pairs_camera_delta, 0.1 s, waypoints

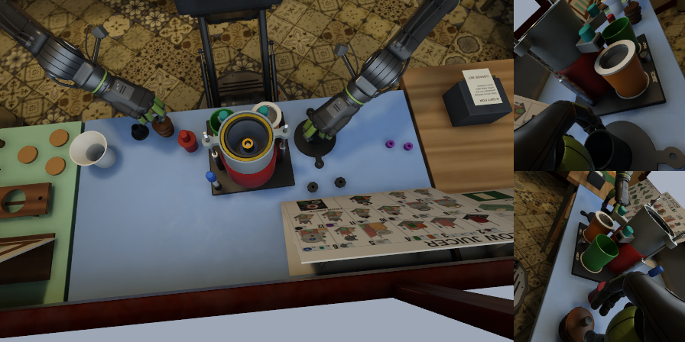R -281 -154 717, 2 29 96, 96 25 -10, 27, tips 15 26 125, 24 68 125, 6 67 125, -10 40 66, -21 39 59. L 171 -117 745, 2 28 96, 84 -53 14, 45, tips 15 -16 124, 24 -76 126, 6 -76 125, -9 -41 57, -21 -41 52. Base. Camera 1513, -2 -29 -96

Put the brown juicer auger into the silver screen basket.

R: position x=+2 y=+7 z=+22 rotation rx=+0.3 ry=+0.2 rz=+0.5 grip=-13 thumb thumb_x=+0 thumb_y=+8 thumb_z=+0 index index_x=+0 index_y=-9 index_z=+0 middle middle_x=+0 middle_y=-8 middle_z=+0 ring ring_x=+0 ring_y=+0 ring_z=+0 little little_x=+0 little_y=+0 little_z=+0 | L: position x=+1 y=+0 z=+0 rotation rx=+0.1 ry=+0.0 rz=-0.2 grip=-14 thumb thumb_x=+1 thumb_y=-19 thumb_z=-3 index index_x=-1 index_y=+9 index_z=-1 middle middle_x=+0 middle_y=+10 middle_z=-3 ring ring_x=+0 ring_y=+0 ring_z=+0 little little_x=+1 little_y=+1 little_z=+1 | base forward=+0 left=+0 turn_left=+0.0
